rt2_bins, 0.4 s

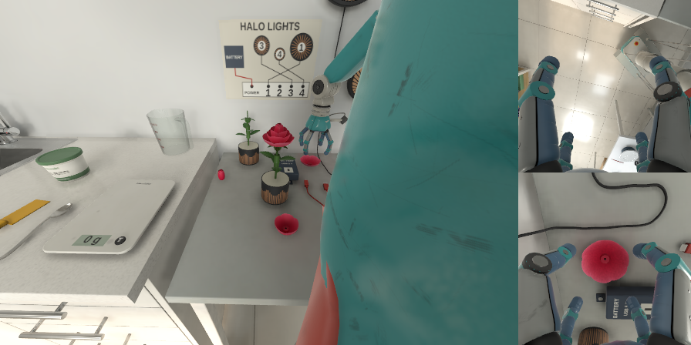R 246 -704 927, 0 -1 -100, 26 97 -1, 90, tips 0 -52 123, 51 0 123, 0 51 123, -51 0 123. L 412 214 1367, 0 0 -100, 0 -100 0, 126, tips 0 73 123, 73 0 123, 0 -73 123, -73 0 123. Base. Head -59 34. Camera 121 -76 1224, 42 -71 -57, -86 -51 0

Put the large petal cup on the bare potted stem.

0 130 130 98 128 128 128 74 128 128 128 128 128 128 128 128 128 128 128 128 128 128 128 128 128 128 0 128 128 128 128 128 128 128 128 128 128 128 128 128 128 128 128 128
